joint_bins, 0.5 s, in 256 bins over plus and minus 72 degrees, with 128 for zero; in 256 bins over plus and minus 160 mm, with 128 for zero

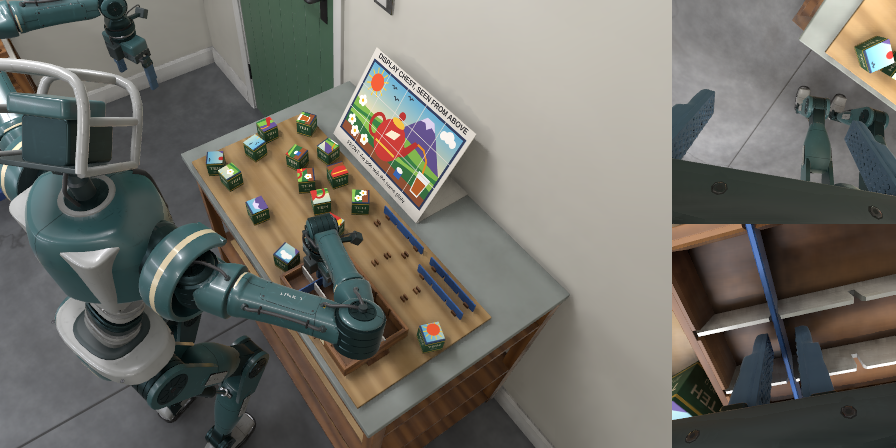R joints 89 76 -111 128 -104 74 74, 328 -306 848, 0 0 -100, -35 -94 0, 20. L joints -20 128 24 102 125 -83 24, 414 358 1104, 0 0 -100, 0 -100 0, 110. Torso joints 380. Base. Camera -205 -731 2011, 48 35 -81, 59 -81 0

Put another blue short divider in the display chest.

134 125 136 117 141 137 96 47 128 128 128 128 128 128 128 255 128 128 128 128
